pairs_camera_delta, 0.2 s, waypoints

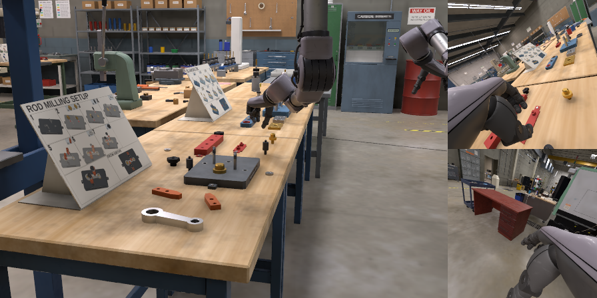R 748 -213 1622, 6 82 56, 100 -6 -2, 96, tips 15 -12 123, 26 105 124, 5 106 125, -16 106 122, -40 102 103. L 134 -100 1664, -10 83 55, 50 52 -69, 30, tips 15 -24 124, 22 -69 125, 5 -69 125, -11 -40 66, -27 -37 59. Base. Camera 440, 0 -97 -25

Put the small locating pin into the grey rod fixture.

R: position x=+0 y=+0 z=+0 thumb thumb_x=+0 thumb_y=+0 thumb_z=+0 index index_x=+0 index_y=+0 index_z=+0 middle middle_x=+0 middle_y=+0 middle_z=+0 ring ring_x=+0 ring_y=+0 ring_z=+0 little little_x=+0 little_y=+0 little_z=+0 | L: position x=+15 y=-5 z=+34 rotation rx=-0.5 ry=+11.3 rz=+6.0 grip=+4 thumb thumb_x=+0 thumb_y=+2 thumb_z=+1 index index_x=+0 index_y=-3 index_z=+0 middle middle_x=+0 middle_y=-3 middle_z=+1 ring ring_x=+0 ring_y=+0 ring_z=+1 little little_x=+0 little_y=+0 little_z=+1 | base forward=+0 left=+0 turn_left=+0.0
